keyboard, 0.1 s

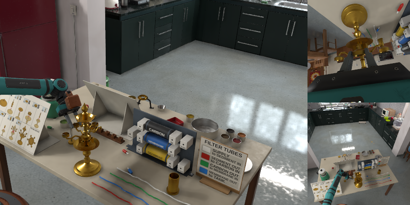R -357 950 1536, 50 64 -58, 76 0 65, 35. Base. Camera 1173, 2 46 89, 100 -5 0

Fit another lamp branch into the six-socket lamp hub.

> x35
